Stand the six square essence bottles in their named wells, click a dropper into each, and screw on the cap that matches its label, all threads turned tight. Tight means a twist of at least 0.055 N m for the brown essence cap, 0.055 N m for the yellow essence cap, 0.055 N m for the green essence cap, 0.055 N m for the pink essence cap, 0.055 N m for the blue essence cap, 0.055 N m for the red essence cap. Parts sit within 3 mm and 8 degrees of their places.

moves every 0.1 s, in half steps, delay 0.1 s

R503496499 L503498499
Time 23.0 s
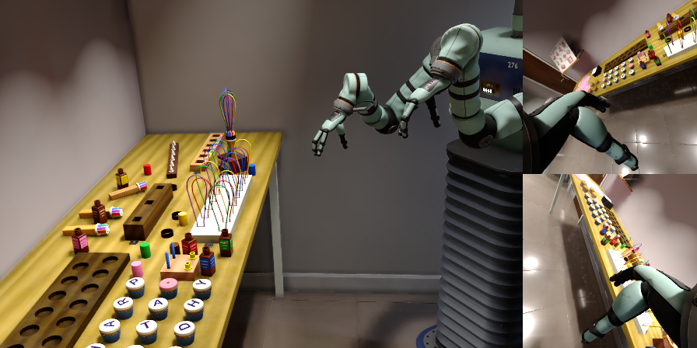C522 R543647656500600500412500453080t513490603i518589604m503590605e597646717 L581601554500600500588500547080t513510603i518411604m503410605e629617592

B501501498
B504504493
B508509485
B512513477
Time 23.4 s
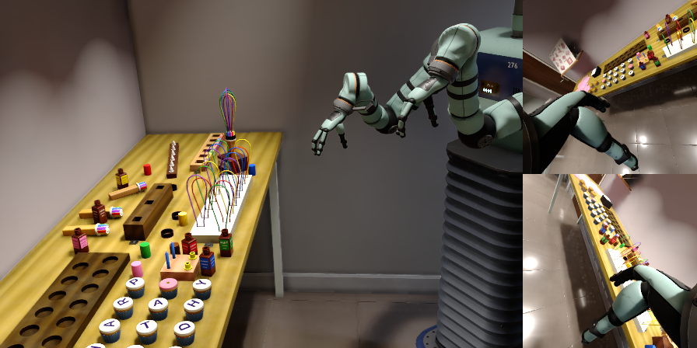C522 R543647657500600500411500455080t513490603i518589604m503590605e597646716 L579600554500600499589500545080t513510603i518411604m503410605e627617591

L503500492 B516517470
B520521464
B524524457
B528527451
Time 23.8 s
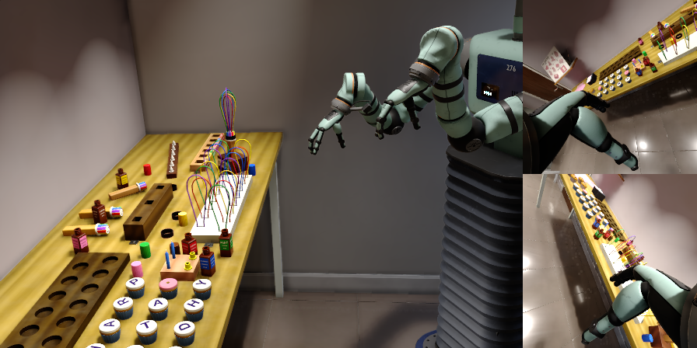C522 R540647660500600500406500465080t513490603i518589604m503590605e601646713 L565601553500600500594500535080t513510603i518411604m503410605e616617585

B531530445
B534533440
B537536435
B539538431
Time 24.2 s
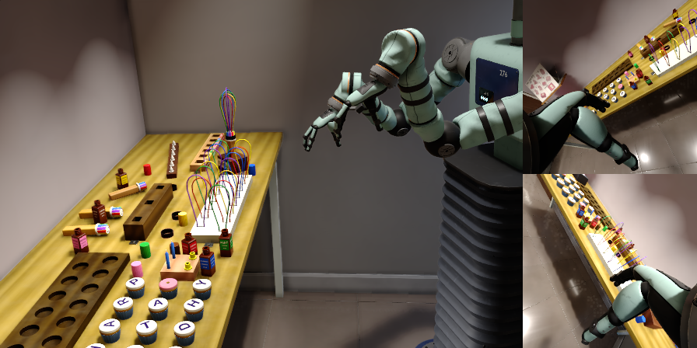C522 R537647666500600500401500483080t513490603i518589604m503590605e606646707 L541600557500600499599500517080t513510603i518411604m503410605e598617578

B541539427
B544541424
B545542422
B546543420
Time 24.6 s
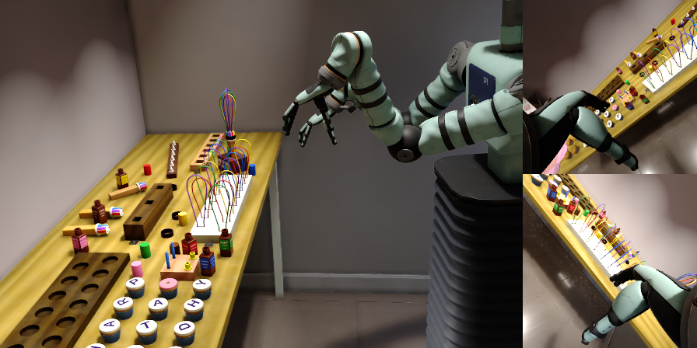C522 R534647674500600500400500506080t513490603i518589604m503590605e611646698 L513601567500600500600500494080t513510603i518411604m503410605e573617575

B547544418
B547544418
B546544419
B545543420
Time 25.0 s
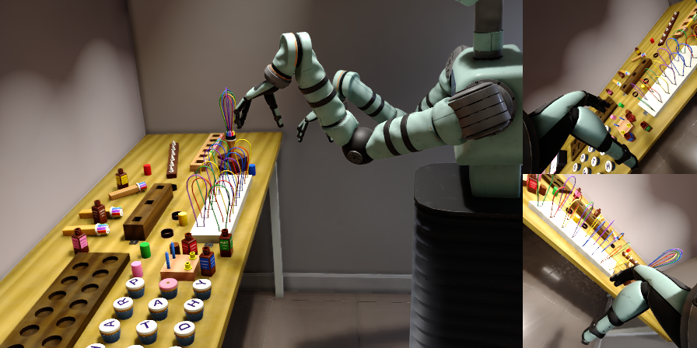C522 R533647682500600500404500528080t513490603i518589604m503590605e614646690 L489601583500600500596500472080t513510603i518411604m503410605e553617577

B545542422
B544541424
B541539427
B539537431
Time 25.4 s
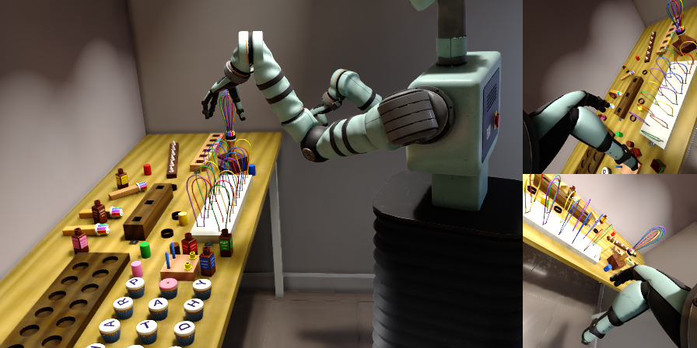C522 R535647692500600500415500553080t513490603i518589604m503590605e615646677 L465601608500600500585500447080t513510603i518411604m503410605e523617587

B537535436
B534533440
B531530445
B527527452
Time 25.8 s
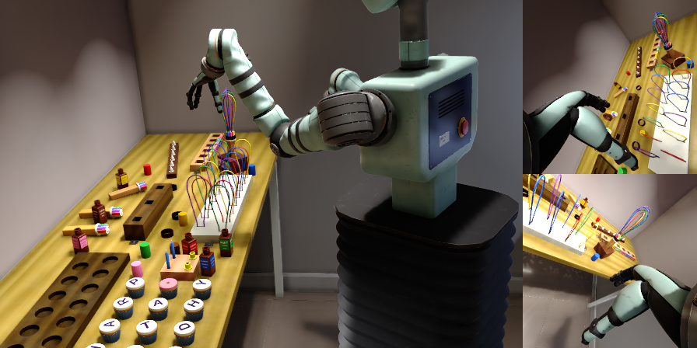C522 R537647699500600500427500568080t513490603i518589604m503590605e613646669 L453601629500600500574500432080t513510603i518411604m503410605e506617598

B523524458
B520520464
B516516470
B512512478
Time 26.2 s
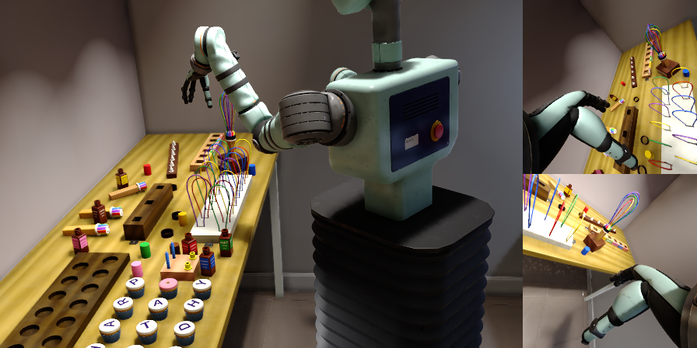C522 R539647703500600500434500575080t513490603i518589604m503590605e612646665 L448601642500600500566500425080t513510603i518411604m503410605e498617604

B508509485
B504504493
hold
hold
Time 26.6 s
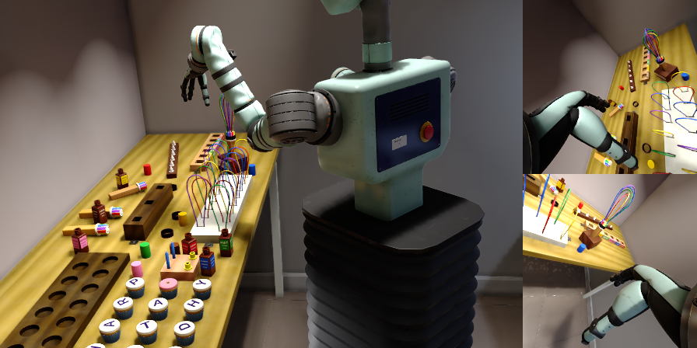C522 R540647704500600500437500578080t513490603i518589604m503590605e611646663 L447601647500600500563500422080t513510603i518411604m503410605e495617608

hold
hold
hold
hold
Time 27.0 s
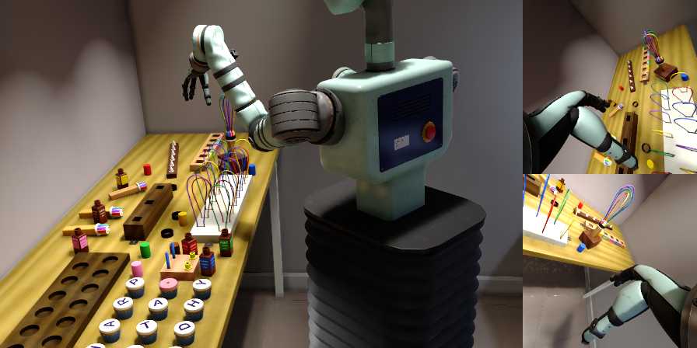C522 R541647704500600500437500578080t513490603i518589604m503590605e611646663 L448601647500600499563500422080t513510603i518411604m503410605e494617608

hold
hold
hold
R499490497e507486507 L501490496e492496494
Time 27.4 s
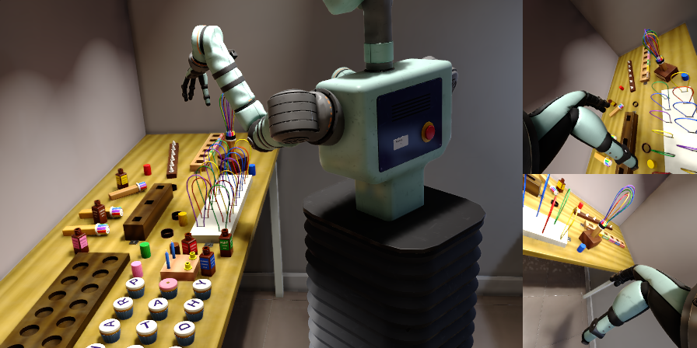C522 R541647704500600500437500578080t513490603i518589604m503590605e611646663 L448601647500600500563500422080t513510603i518411604m503410605e495617608

R499474497e523456520 L501476496e488482492
R499458497e533430526 L501458496e488466490
R501450496e535416528 L501450496e486458488
R501448496e533414526 L501450496e486458486
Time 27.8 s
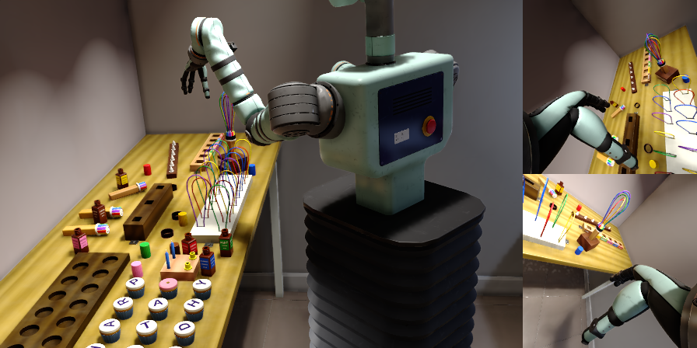C522 R540639704500600500437500578080t513490603i518589604m503590605e617632669 L448593647500600500563500422080t513510603i518411604m503410605e493610607

R499456497e529416522 L501458496e484464485
R499470497e529424514 L498472496e481476478
Re524446514 L497490498
R499498497
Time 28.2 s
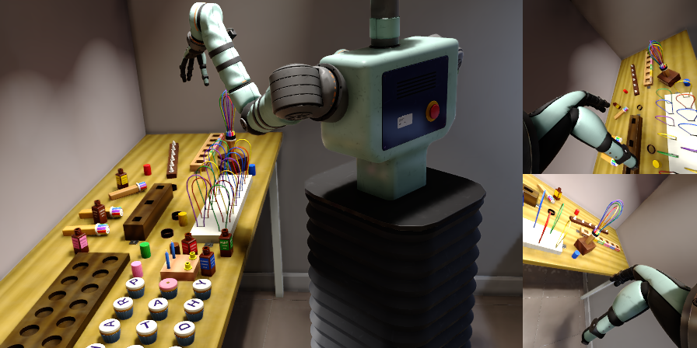C522 R540633704500600500437500578080t513490603i518589604m503590605e623616673 L448586647500600499563500422080t513510603i518411604m503410605e490604603

hold
hold
hold
R501496498
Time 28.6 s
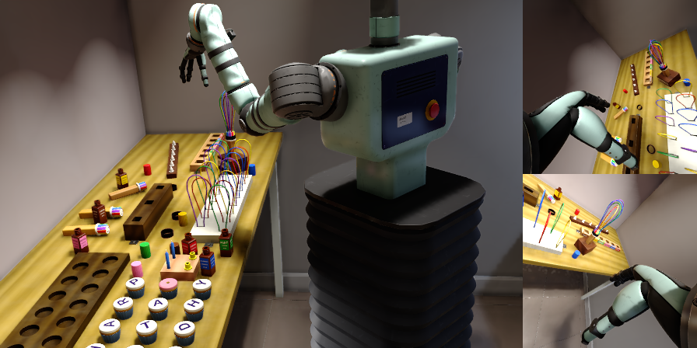C522 R540634704500600500437500578080t513490603i518589604m503590605e624616673 L448587647500600499563500422080t513510603i518411604m503410605e490604603

R502506501497502501500
R507534512493506500500
R515576524486510500500e502536472
R531624533479514498500e500558452
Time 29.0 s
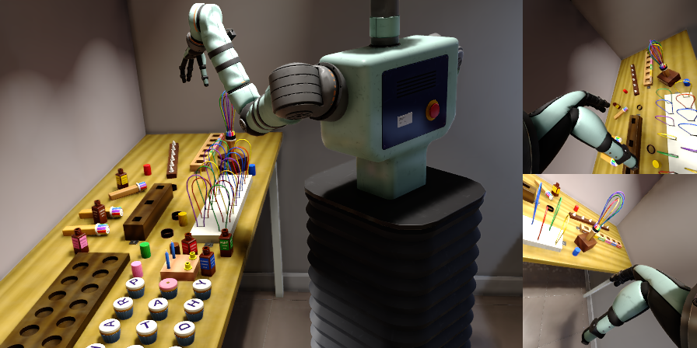C522 R542643707500600493440505580080t513490603i518589604m503590605e624620670 L448587647500600500563500422080t513510603i518411604m503410605e490604603

R556670528474520495500e503570435
R588716508471524490500e506576418
R623754473468524486500e508576400
R656772421467524481500e508572386
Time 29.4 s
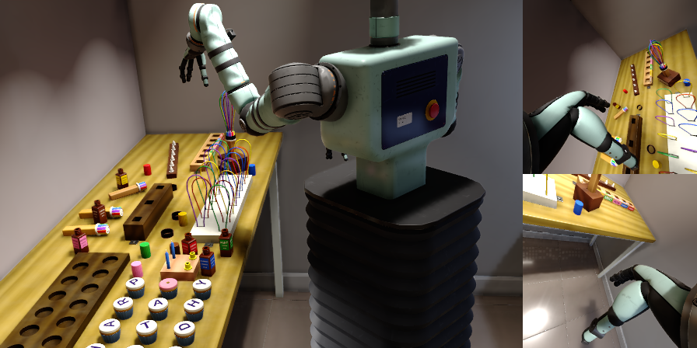C522 R557682710502596473453525585080t513490603i518589604m503590605e625631658 L448587647500600500563500422080t513510603i518411604m503410605e490604604

R678770361466520475500e509562377
R686746309467514471500e507548377
R680706271467510471500e505534383
R655652265469504475500e503522397
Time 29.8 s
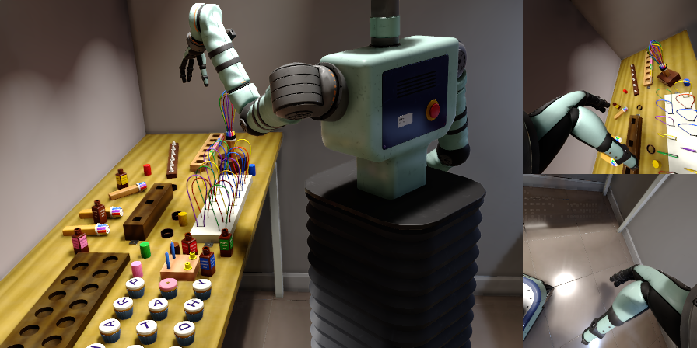C522 R601743669515582445474557577080t513490603i518589604m503590605e627646626 L448587647500600500563500422080t513510603i518411604m503410605e490604604

R621600288473500480500e500512416
R584558337480500487500e499506440
R545526407488500492500
R516506465
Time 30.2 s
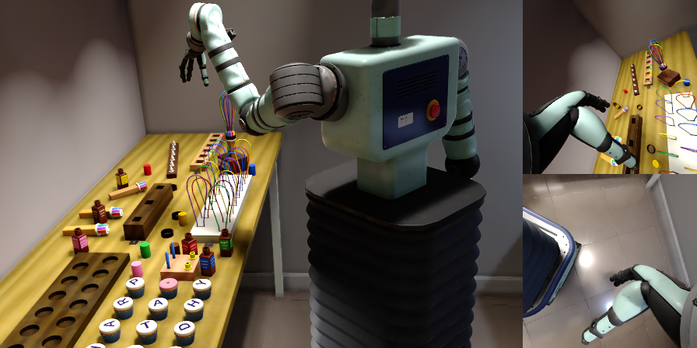C522 R620758634523570433480571567080t513490603i518589604m503590605e627648613 L448587647500600500563500422080t513510603i518411604m503410605e490604603

hold
hold
R498498499
hold
L494502494
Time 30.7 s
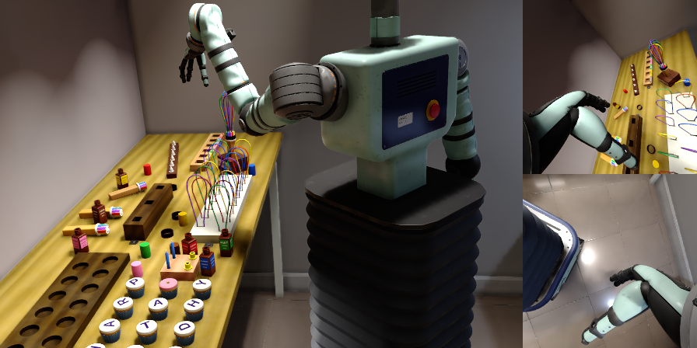C522 R620759633523570432481572567080t513490603i518589604m503590605e627648612 L448587647500600499563500422080t513510603i518411604m503410605e490604603

R500496500 L480516487503502499500
L462534475504506498500
L444550461506510499500
L433562446506512502500
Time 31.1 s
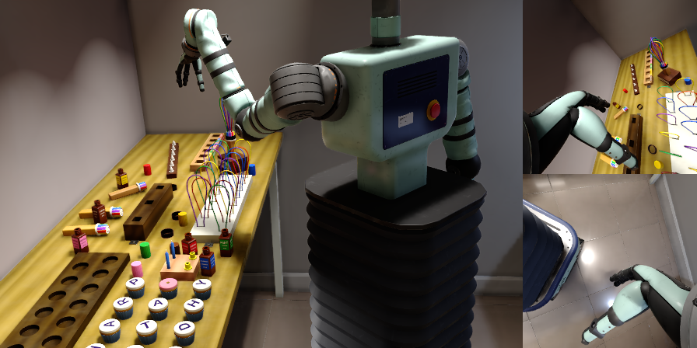C522 R621759633523570432481572567080t513490603i518589604m503590605e628648613 L442593644501600501561501420080t513510603i518411604m503410605e483611596

L428572428507516504500e435568402
L427578411506520509500e432574374
L435582395504524512500e440570348
L450580380502528516500e450558321
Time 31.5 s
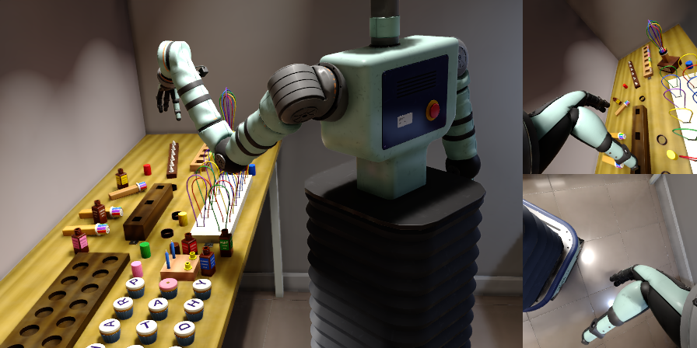C522 R620758633523570432481572567080t513490603i518589604m503590605e628648612 L426610627496600506549507413080t513510603i518411604m503410605e469627569

L468572374498534518500e463538303
L492566375495540518500e476512293
L514558380493544514500e491484293
L536550387491546511500e503454300
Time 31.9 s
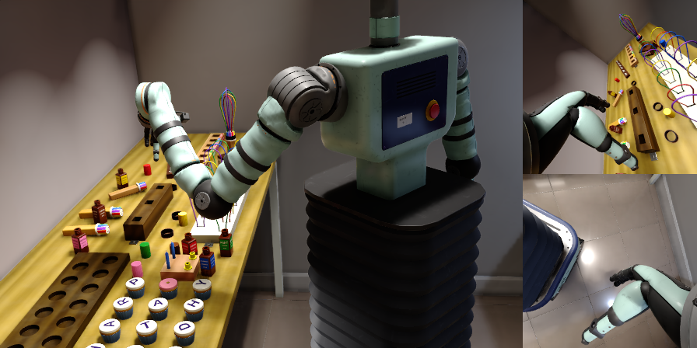C522 R620758633523570432481572567080t513490603i518589604m503590605e628648612 L420626600484598506522510403080t513510603i518411604m503410605e464630524

L557544399489548505500e508426318
L572538413489546498500e510404344
L577534426491542492500e511392375
L580528440492536487500e507386406
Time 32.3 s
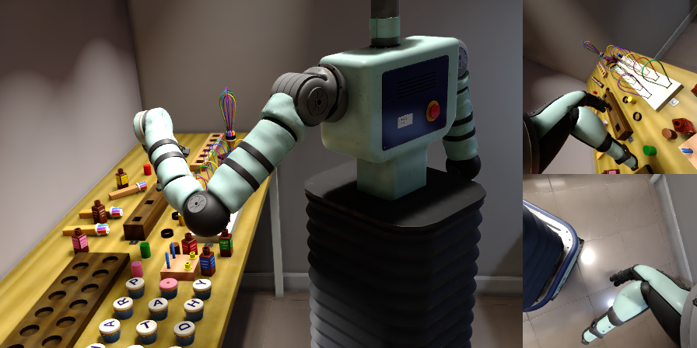C522 R620758633523570432481572567080t513490603i518589604m503590605e628648612 L433636578482598505487503401080t513510603i518411604m503410605e466611489

L578524451491530485500e504392433
L570522460492524483500e500404457
L560516468494518484500e498420474
L546512478496512488500e496440488
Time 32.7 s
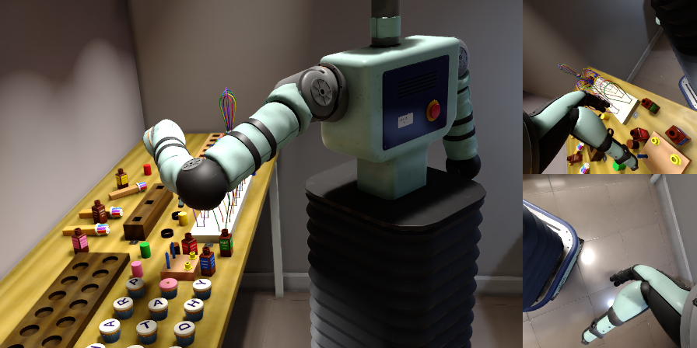C522 R620758633523570432481572567080t513490603i518589604m503590605e627648613 L450642568494600502466500406080t513510603i518411604m503410605e467590478

L530506487497508491500e496458492
L517502492e497476498
hold
hold
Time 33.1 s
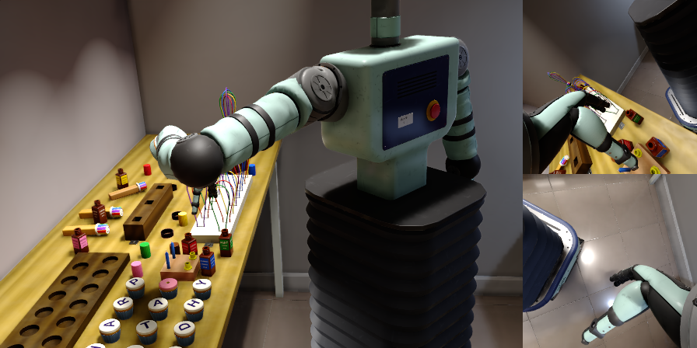C522 R620758633523570432481571567080t513490603i518589604m503590605e628648613 L456644564499600500462500408080t513510603i518411604m503410605e466584477

hold
hold
L501496503
L501494503
hold
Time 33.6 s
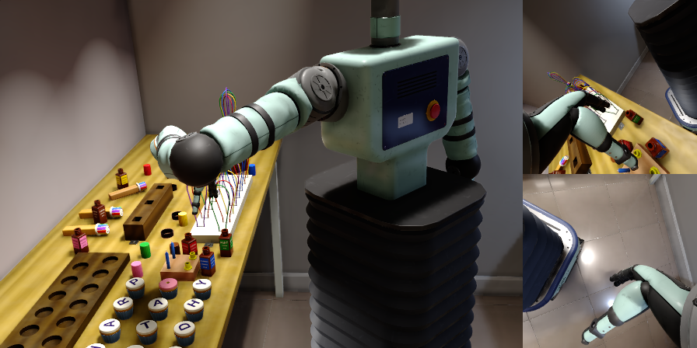C522 R620758633523570432481572567080t513490603i518589604m503590605e628648613 L456644565499600500462500408080t513510603i518411604m503410605e466584477

hold
L499510497501500498500t500499500i500501500m500501500
L497526491t500494501i500506501m500507500
L494544487500498500500t500489501i500507501m500512500
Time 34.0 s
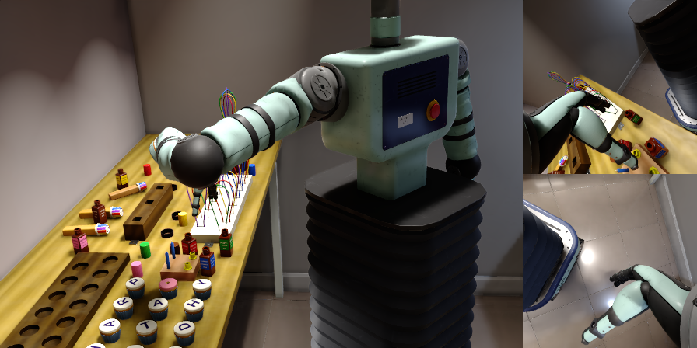C522 R620758633523570432481572567080t513490603i518589604m503590605e628648613 L455646564500600501462501408080t513509604i518412605m503411605e467584477

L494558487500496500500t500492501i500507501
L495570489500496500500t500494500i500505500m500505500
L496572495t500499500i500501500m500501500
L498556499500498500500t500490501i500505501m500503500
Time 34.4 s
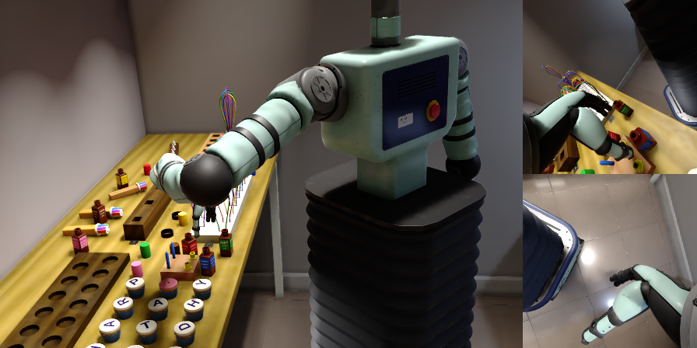C522 R620758633523570432481571567080t513490603i518589604m503590605e628648613 L454662561500600501464501407065t513499605i518421605m504422605e470596477

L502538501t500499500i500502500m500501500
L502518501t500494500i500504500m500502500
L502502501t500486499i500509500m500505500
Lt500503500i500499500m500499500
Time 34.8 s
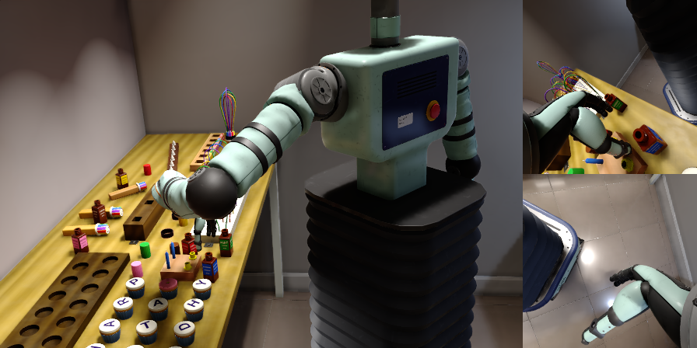C522 R620758633523570432481572567080t513490603i518589604m503590605e628648613 L454668561500600501464501407053t513491605i518426606m504425605e471600478

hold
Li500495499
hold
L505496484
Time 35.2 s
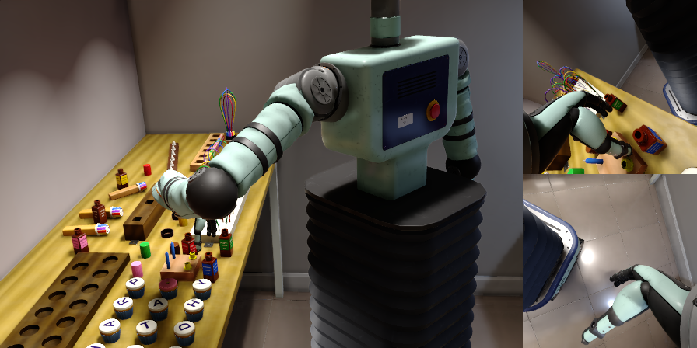C522 R620758633523570432481572567080t513490603i518589604m503590605e628648613 L454668561500600501464501407061t513497605i518423605m504423605e471600478

L514496457497500501500
L514496457
L509496479
L502498497
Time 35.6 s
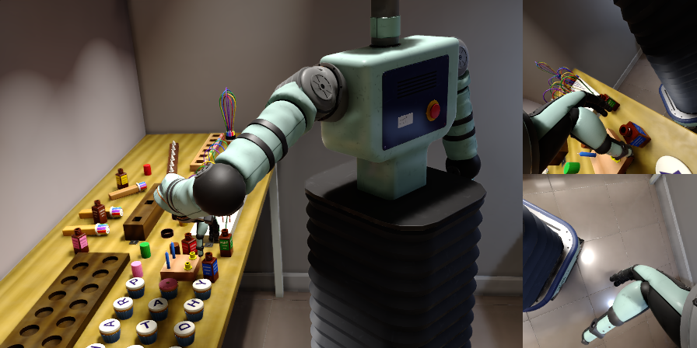C522 R621758633523570432481571567080t513490603i518589604m503590605e628648613 L456667554500600500464500407063t513498605i518423605m504423605e476596473

L499498502500500500500
hold
L501498503t500502499i500502500m500501500
L501512503t500496499i500507500m500506500
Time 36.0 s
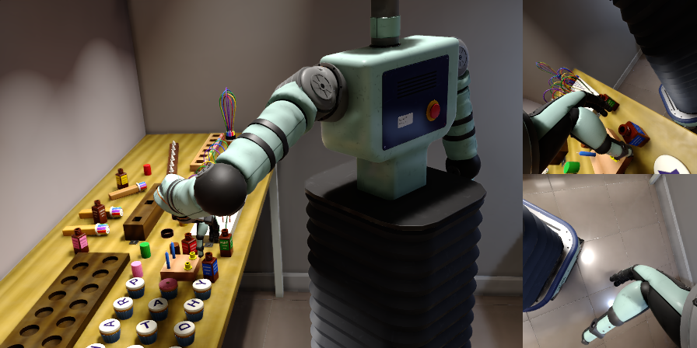C522 R620758633523570432481572567080t513490603i518589604m503590605e628648613 L456667554500600500464500407063t513498605i518423605m504423605e476596473

L501534503t500490500i500512500m500512500
L502546504t500488500i500513500m500512500
L502546504t500488500i500512500m500512500
L501534503t500489500i500510500m500511500
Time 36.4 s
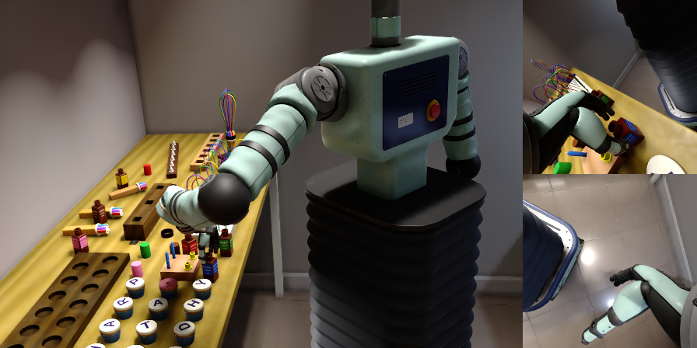C522 R620758633523570432481571567080t513490603i518589604m503590605e628648613 L456676554500600500464500407041t513489605i518436605m504434605e477602475

L499516502t500490500i500505500m500505500
L500504500t500501500i500501500m500501500
Lt500497499i500504499m500502499
L502498501t501490497i500508498m500504498
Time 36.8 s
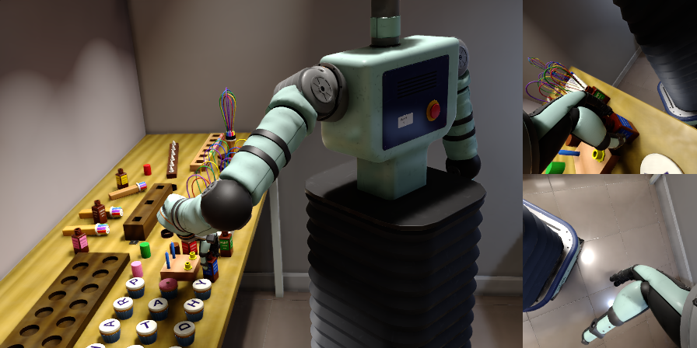C522 R620758633523570432481572567080t513490603i518589604m503590605e628648613 L456679554500600500464500407028t513483605i518442605m504441605e477605476

L502494501t501484496i500511497m500506498
L500484500
L499470502t501484496i499512497m500506499
L501456503
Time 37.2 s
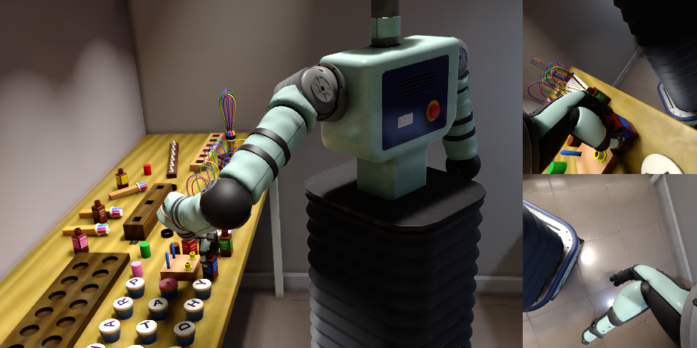C522 R620758633523570432481572567080t513490603i518589604m503590605e628648613 L456676554500600500464500407025t513481604i518444605m503443605e477603475

L501440503
L495426504
L487412506e486442488
L475408510
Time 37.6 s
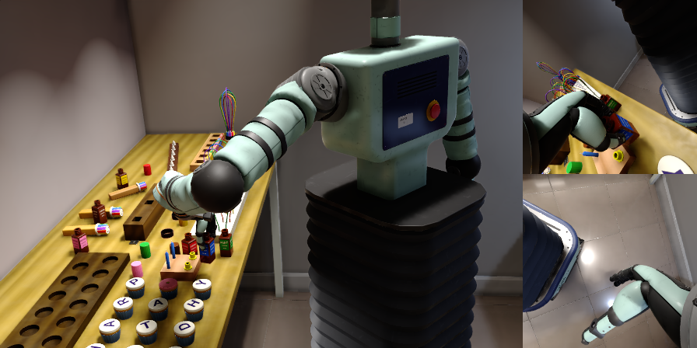C522 R620758633523570432481572567080t513490603i518589604m503590605e628648613 L455661554500600500464500407024t513481604i517444605m503443605e474592473

L464412515
L447426522
L429442527
L421464529
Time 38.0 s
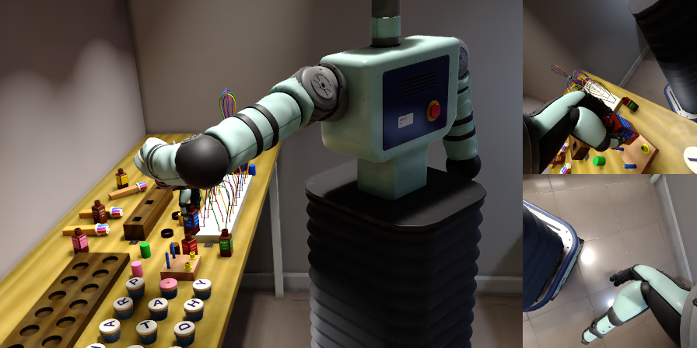C522 R620758633523570432481572567080t513490603i518589604m503590605e628648612 L443645559500600500464500407024t513481604i517444605m503444605e466583477

L424486529
L440500522
L461510515
L483510508
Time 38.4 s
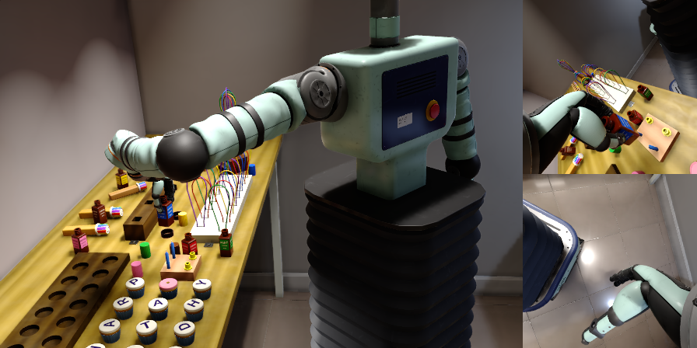C522 R620758633524570432481572567080t513490603i518589604m503590605e628648613 L430645564501600500464500407024t513481604i517444605m503444605e459585485

L496504502
hold
hold
hold
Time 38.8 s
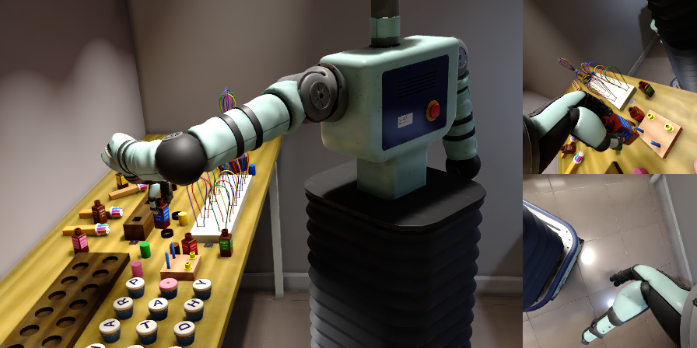C522 R620758633523570432481572567080t513490603i518589604m503590605e628648612 L429646564500600500464500407024t513481604i517444605m503444605e458586486

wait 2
B504499497
B512496492
B519494487
B526492482
